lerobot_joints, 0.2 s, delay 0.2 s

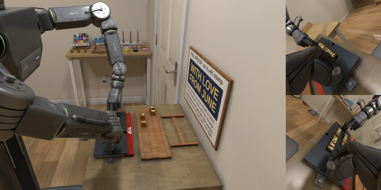R joints 86 59 -125 106 121 -29 -70, 403 -192 33, 0 1 -100, 4 100 1, 18, tips 12 24 104, 21 54 105, 5 55 105, -8 35 48, -18 34 44. L joints 99 21 -146 99 -4 20 69, 405 47 35, -1 -5 -100, 28 96 -5, 18, tips 14 -22 104, 20 -53 105, 4 -52 105, -8 -34 48, -18 -34 43. Torso joints 857. Base. Camera 461 -766 555, 9 88 -47, 99 -11 0
{"right_j1.pos": 86.1, "right_j2.pos": 58.6, "right_j3.pos": -125.5, "right_j4.pos": 106.1, "right_j5.pos": 120.9, "right_j6.pos": -29.0, "right_j7.pos": -70.3, "right_grip.pos": 22, "right_thumb_x.pos": 11.8, "right_thumb_y.pos": 24.3, "right_thumb_z.pos": 104.0, "right_index_x.pos": 21.5, "right_index_y.pos": 53.9, "right_index_z.pos": 105.3, "right_middle_x.pos": 5.3, "right_middle_y.pos": 54.9, "right_middle_z.pos": 105.2, "right_ring_x.pos": -8.5, "right_ring_y.pos": 34.6, "right_ring_z.pos": 48.0, "right_little_x.pos": -17.9, "right_little_y.pos": 33.9, "right_little_z.pos": 43.6, "left_j1.pos": 99.2, "left_j2.pos": 20.9, "left_j3.pos": -145.8, "left_j4.pos": 99.2, "left_j5.pos": -4.0, "left_j6.pos": 20.4, "left_j7.pos": 69.4, "left_grip.pos": 23, "left_thumb_x.pos": 14.3, "left_thumb_y.pos": -21.9, "left_thumb_z.pos": 104.3, "left_index_x.pos": 19.8, "left_index_y.pos": -53.5, "left_index_z.pos": 105.0, "left_middle_x.pos": 4.3, "left_middle_y.pos": -52.3, "left_middle_z.pos": 104.9, "left_ring_x.pos": -7.9, "left_ring_y.pos": -34.3, "left_ring_z.pos": 48.0, "left_little_x.pos": -17.9, "left_little_y.pos": -34.3, "left_little_z.pos": 43.4, "t1.pos": 856.5, "forward.pos": 0.0, "left.pos": 0.0, "turn_left.pos": 0.0}

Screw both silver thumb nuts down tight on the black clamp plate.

{"right_j1.pos": 75.1, "right_j2.pos": 66.6, "right_j3.pos": -116.0, "right_j4.pos": 119.0, "right_j5.pos": 48.5, "right_j6.pos": -21.8, "right_j7.pos": 19.9, "right_grip.pos": 3, "right_thumb_x.pos": 15.3, "right_thumb_y.pos": 48.5, "right_thumb_z.pos": 94.6, "right_index_x.pos": 17.6, "right_index_y.pos": 40.4, "right_index_z.pos": 100.3, "right_middle_x.pos": 4.4, "right_middle_y.pos": 41.3, "right_middle_z.pos": 99.2, "right_ring_x.pos": -8.9, "right_ring_y.pos": 34.9, "right_ring_z.pos": 47.4, "right_little_x.pos": -18.0, "right_little_y.pos": 35.1, "right_little_z.pos": 42.4, "left_j1.pos": 92.6, "left_j2.pos": 15.3, "left_j3.pos": -135.8, "left_j4.pos": 83.2, "left_j5.pos": -28.5, "left_j6.pos": 53.2, "left_j7.pos": 62.7, "left_grip.pos": 4, "left_thumb_x.pos": 15.1, "left_thumb_y.pos": -47.9, "left_thumb_z.pos": 94.4, "left_index_x.pos": 18.3, "left_index_y.pos": -42.9, "left_index_z.pos": 101.8, "left_middle_x.pos": 4.3, "left_middle_y.pos": -43.3, "left_middle_z.pos": 100.9, "left_ring_x.pos": -8.9, "left_ring_y.pos": -35.3, "left_ring_z.pos": 47.0, "left_little_x.pos": -17.9, "left_little_y.pos": -35.3, "left_little_z.pos": 42.4, "t1.pos": 855.8, "forward.pos": 0.0, "left.pos": -0.1, "turn_left.pos": 0.0}
